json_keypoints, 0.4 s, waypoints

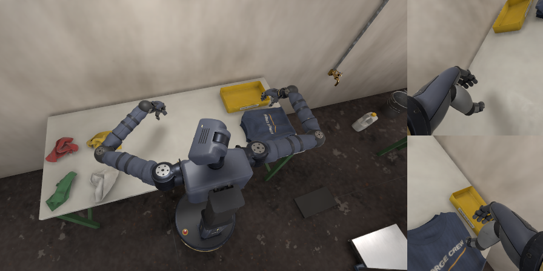R 478 -524 1063, 0 0 -100, 93 37 0, 50, tips 15 14 125, 21 79 125, 4 79 125, -13 80 122, -28 82 109. L 546 183 1063, 0 0 -100, -82 57 0, 50, tips 14 -14 124, 21 -79 125, 4 -79 125, -13 -80 122, -28 -81 110. Base. Camera -270 181 2170, 47 -17 -87, -27 -96 5
{"right": {"points": [477.6, -523.3, 1183.1, 445.4, -536.7, 1063.0, 510.2, -510.6, 1063.1], "thumb": [15.1, 14.3, 124.5], "index": [21.1, 79.3, 125.4], "middle": [4.0, 79.2, 125.2], "ring": [-12.5, 80.3, 121.5], "little": [-27.9, 82.0, 109.5]}, "left": {"points": [546.0, 182.2, 1183.3, 516.8, 202.4, 1063.5, 574.3, 162.7, 1063.1], "thumb": [14.4, -14.1, 124.2], "index": [20.7, -78.7, 124.9], "middle": [3.7, -79.2, 125.3], "ring": [-12.6, -79.6, 121.6], "little": [-28.0, -81.2, 109.6]}, "base": [0.0, 0.0, 0.000]}

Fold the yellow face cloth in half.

{"right": {"points": [476.3, -523.9, 1183.3, 444.5, -537.1, 1063.2, 508.9, -511.1, 1063.4], "thumb": [15.3, 14.6, 124.7], "index": [21.1, 79.5, 125.5], "middle": [3.9, 79.6, 125.1], "ring": [-12.6, 80.2, 121.5]}, "left": {"points": [544.6, 181.8, 1184.0, 515.4, 202.2, 1064.1, 573.2, 162.3, 1063.9], "thumb": [14.6, -13.8, 124.2], "index": [21.5, -78.7, 124.9], "middle": [3.7, -78.9, 125.3], "ring": [-12.5, -79.8, 121.6], "little": [-28.0, -81.3, 109.6]}, "base": [50.8, 0.2, 0.008]}
